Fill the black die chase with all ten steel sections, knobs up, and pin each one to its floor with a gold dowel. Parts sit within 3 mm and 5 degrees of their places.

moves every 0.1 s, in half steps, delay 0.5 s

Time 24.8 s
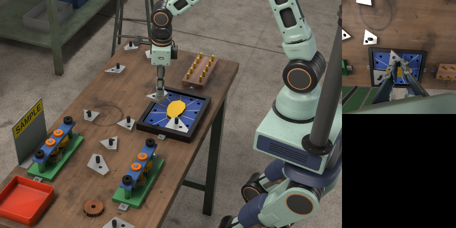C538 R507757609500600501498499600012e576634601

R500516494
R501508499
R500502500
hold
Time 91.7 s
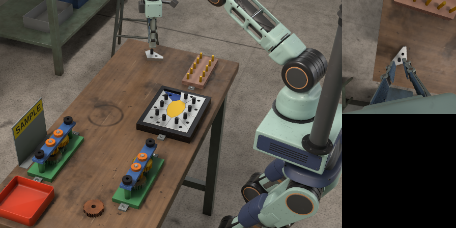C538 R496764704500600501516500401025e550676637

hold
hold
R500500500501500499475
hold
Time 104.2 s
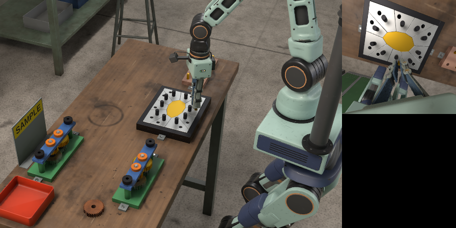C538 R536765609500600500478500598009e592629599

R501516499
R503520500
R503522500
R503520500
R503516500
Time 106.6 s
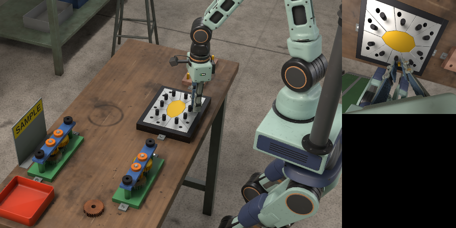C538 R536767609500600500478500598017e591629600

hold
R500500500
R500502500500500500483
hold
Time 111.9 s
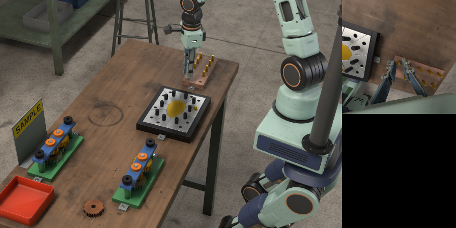C538 R531768659500600500476500597021e584639624

hold
hold
hold
hold
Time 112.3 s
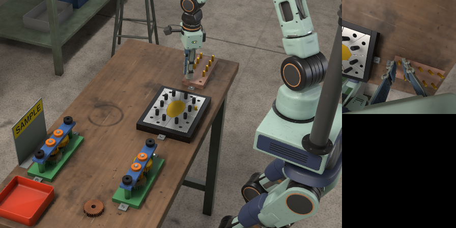C538 R531768659500600500476500597015e584639624

hold
R500492500
R500480500
R499462499
R497448494
R490442482
R479448465
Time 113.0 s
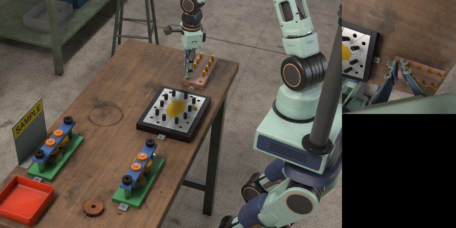C538 R531768659500600500476500597009e585638624

R463464441
R453482421
R444492408
R441498402497500500500
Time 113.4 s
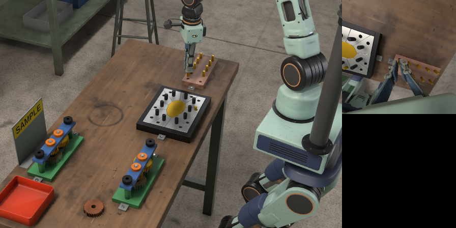C538 R530759658500600501476499597009e588635618

R440502401
R440502401
R444506408
R455514423
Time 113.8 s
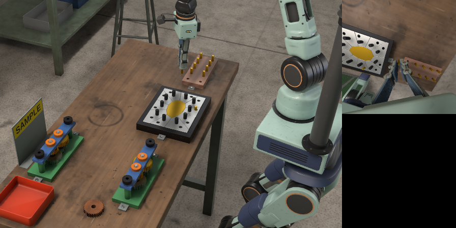C538 R522752644500600501476499597009e586633611

R465524443
R478532463
R488528481
R497518494
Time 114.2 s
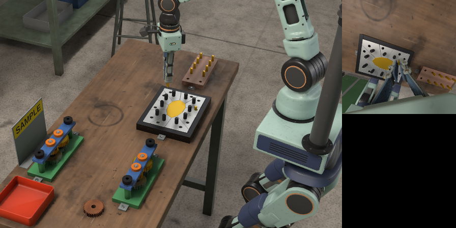C538 R508752622500600500476500597009e579635607

hold
R501502501
hold
hold
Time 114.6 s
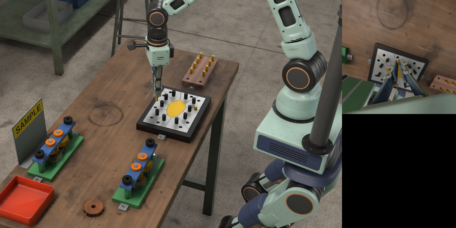C538 R502758611500600500476500597009e572638607

R500504500
R500510500
R500514500
R500514500
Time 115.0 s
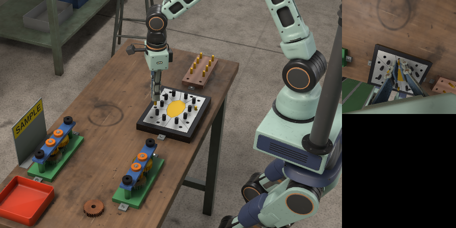C538 R501760611500600500476500597009e572638607

R500512500
R500510500
R500510500
R500512500
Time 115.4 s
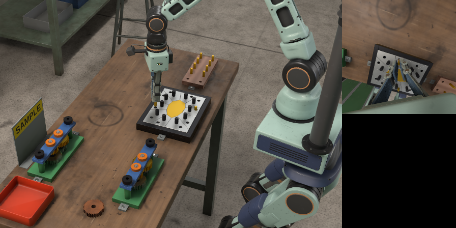C538 R502762611500600500476500597009e571638607

R500512500
R500512500500500500510
R500510500500500500508
hold
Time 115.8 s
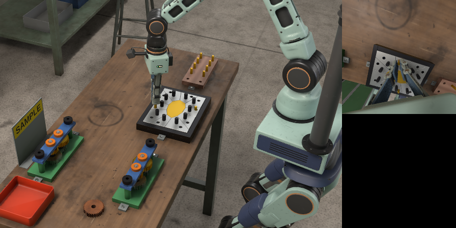C538 R501763611500600500476500597009e570639608

R500500500
R500498500
R500494500
R500486500
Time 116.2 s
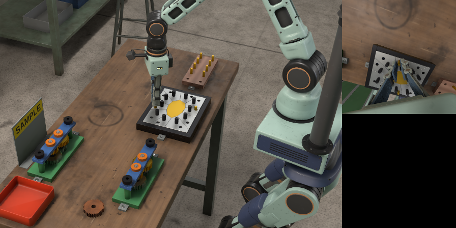C538 R501765611500600500476500597018e569640608

R500478500
R500476500
R500480500
R500486500
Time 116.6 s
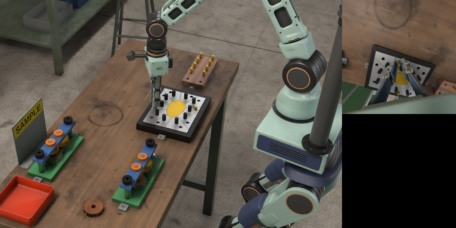C538 R501765611500600500476500597017e569639608

hold
hold
R500500500500500500483
hold
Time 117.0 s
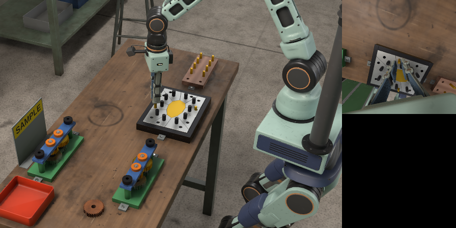C538 R501760611500600500476500597017e572638607

hold
hold
R500502500
R500510500
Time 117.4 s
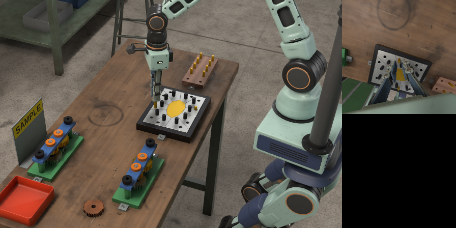C538 R501759611500600500476500597017e572637607

R500518500
R500522500
R500522500
R500526500
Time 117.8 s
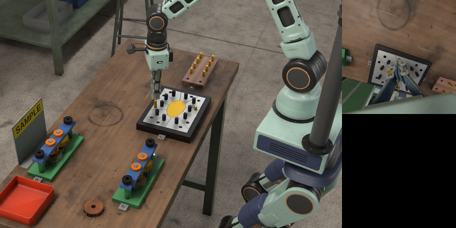C538 R501759611500600500476500597000e572637607

R501532501
R501532501
R503530500
R501524499
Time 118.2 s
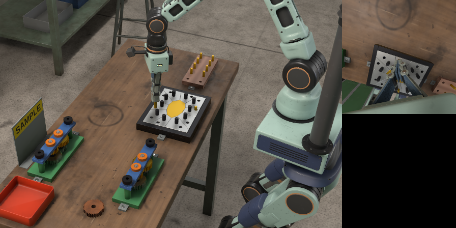C538 R501762611499600500476500597000e571639607

R501522499
R501514499
R501508499
R501506499
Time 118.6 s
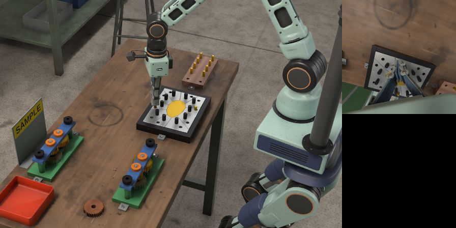C538 R501766611499600500476500597000e569640608

hold
hold
R501496499499498499515
R503484500
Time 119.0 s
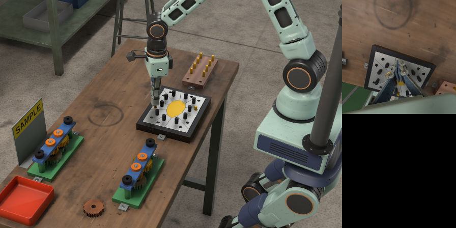C538 R501766611499600500476500597000e569640608

R501460501500500500500
R504440507
R517436522500498500500
R533446540500496500500
R552462564500494500500
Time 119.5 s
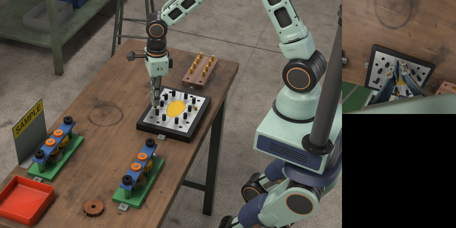C538 R502764611500600499476501597016e570639608

R565480581501494499500
R574494592501492499500
R577500595500490500500
R578500596500492500500
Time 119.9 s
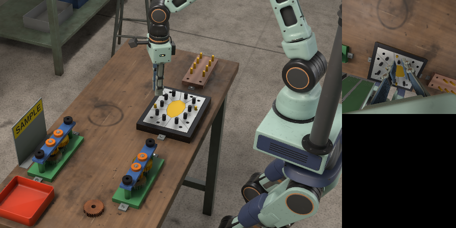C538 R505752616500600500474500597021e579634606

R580502598501492499500
R579512593501492499500
R573524587501492499500
R563536576501492499500e512510540
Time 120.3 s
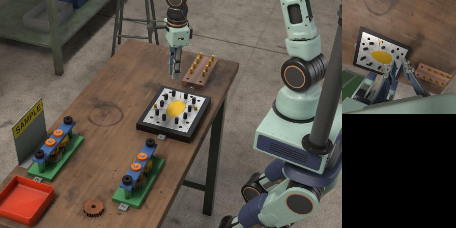C538 R521749635499600500468500595021e589631607

R545540556501494499500
R528534534
R512522516
R504510504
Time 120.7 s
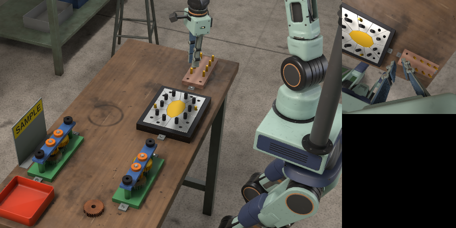C538 R539752656499600500463500593021e595631611

hold
hold
hold
R500508500
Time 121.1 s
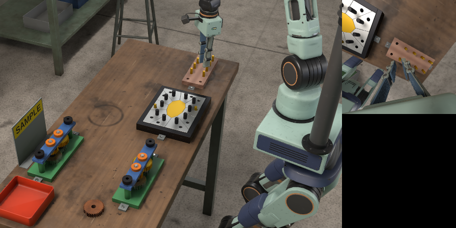C538 R545759664500600500460500592021e595633618

R500518500
R500526500
R499530501
R500528500
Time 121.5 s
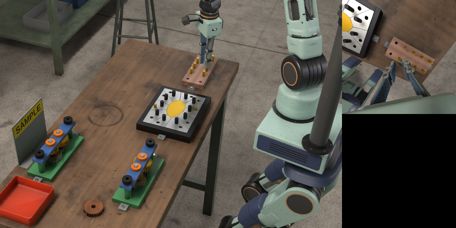C538 R546759664500600500460500592021e595633618

R500524500
R500516500
R500510500
R500506500
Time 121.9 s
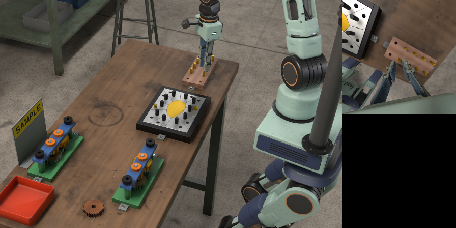C538 R546764664500600500460500592021e593635621

hold
hold
R500498500500500500479
hold
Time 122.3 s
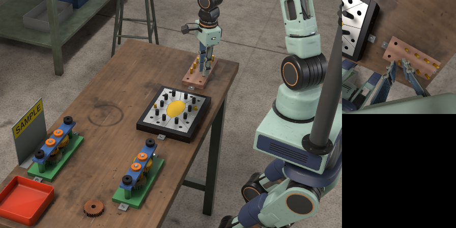C538 R546768664500600500460500592021e592636623

R500500500
hold
hold
hold
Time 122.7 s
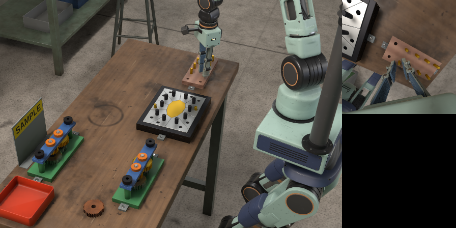C538 R546768664500600500460500592019e592636623

R500492500
R500480500
R500462500
R497446494
R488442481
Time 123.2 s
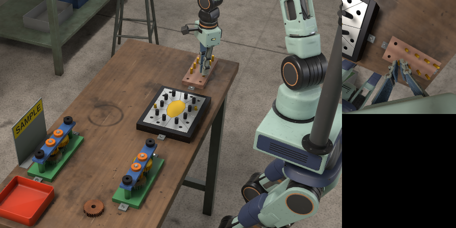C538 R545768664500600500460500592009e592636623

R477448462
R465466437
R455482417
R447494405
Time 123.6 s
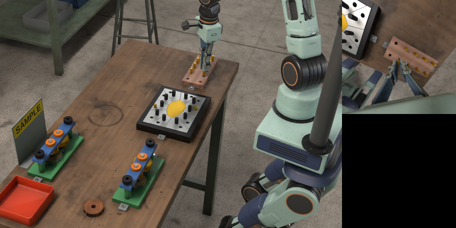C538 R545760664500600501460499592009e594633618

R443498398
R442500396
R442500396
R442500396
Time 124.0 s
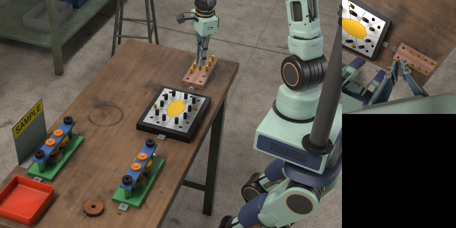C538 R538752651500600501460499592009e595630609

R442500396
R442500396
R443502398
R447506408
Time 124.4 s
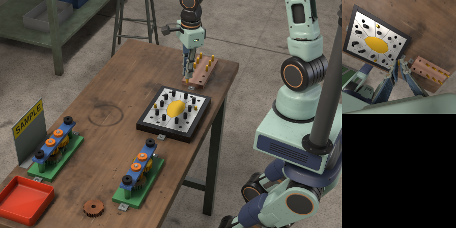C538 R525752628500600501460499592009e591630604

R453514418
R466524439
R478532461
R488528481
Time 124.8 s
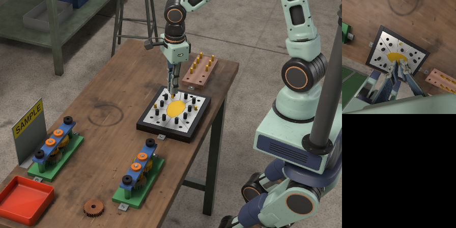C538 R512752606500600501460499592009e584631601

R495518494
R500508500
R501502501
hold
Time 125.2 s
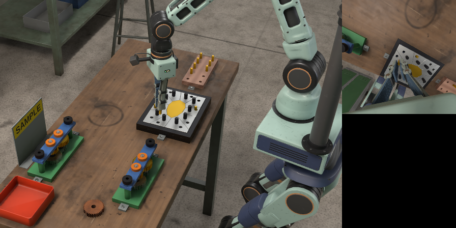C538 R505757592500600501460499592009e574635600

hold
R499504501
R499510501
R500514500
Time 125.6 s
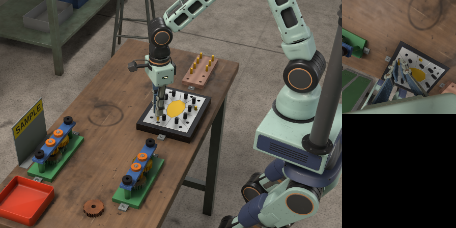C538 R504760591500600501460499592009e573636601

R501514499
R500512500
R500512500
R500512500
R500514500
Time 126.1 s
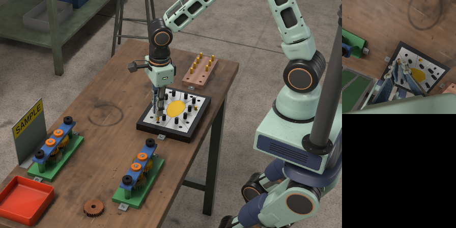C538 R504761591500600501460499592009e572637601

R500514500
R501514501500500500510
R501514501500500500507
hold
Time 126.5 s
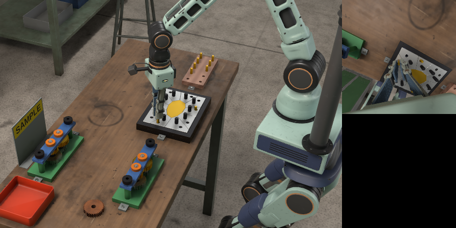C538 R504763591500600501460499592009e570637601

hold
R500496500
R500492500
R500486500
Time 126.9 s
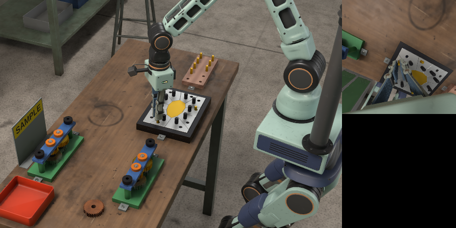C538 R504765591500600501460499592016e569638601

R500478500
R500476500
R501480499
R500488500
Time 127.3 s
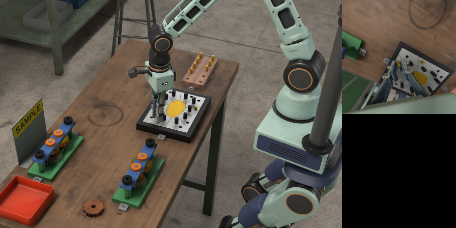C538 R504765591499600501460499592016e570637601

R500494500
hold
hold
R500500500499500499484
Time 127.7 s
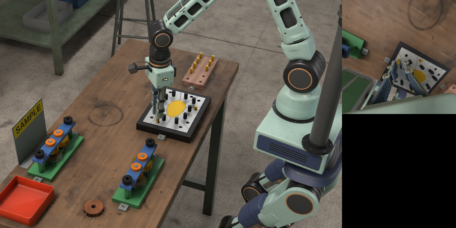C538 R504760591499600501460499592016e573636601

hold
R499500501500500500500
hold
R500500500
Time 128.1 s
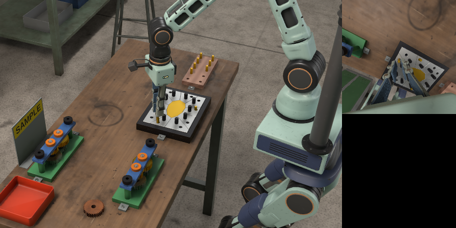C538 R504759591499600501460499592016e573636600

hold
R500506500
R500514500
R500520500
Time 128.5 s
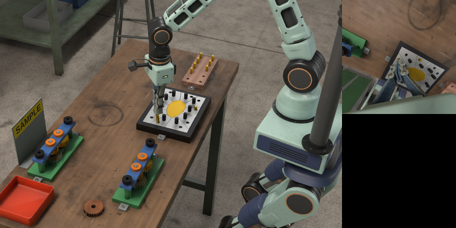C538 R504759591500600500460500592000e573636601

R500522500
R501526499
R501534499
R503538500
R503540500
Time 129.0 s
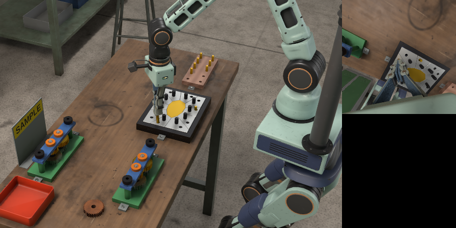C538 R504761591500600500460500592000e572636601

R503540500
hold
R500520500
R500510500
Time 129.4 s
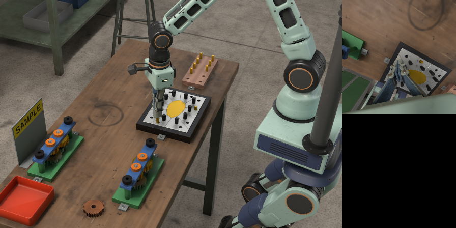C538 R504763591499600500460499592000e570637601

R500506500
hold
hold
R500498500500500500515
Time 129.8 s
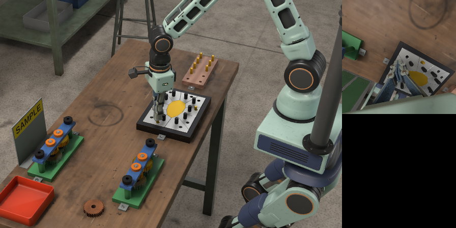C538 R504766591499600501460499592000e569638601

R500488500
R500470500
R503458503
R508462517
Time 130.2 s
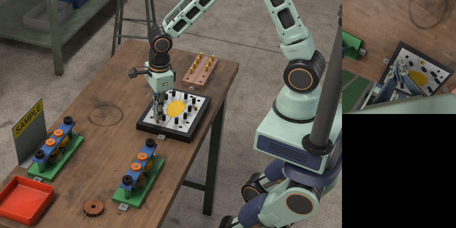C538 R504766591500600500460500592000e569638602

R514474533
R522488558
R530498578
R536500594
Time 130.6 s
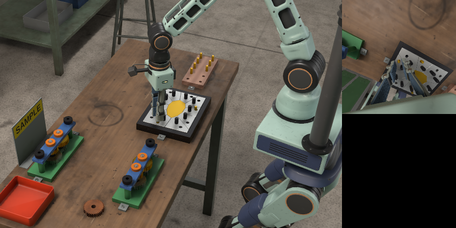C538 R504761591500600500460499592021e573636601

R538500603e530496530
R541500606
R540500607
R541500608501502499500
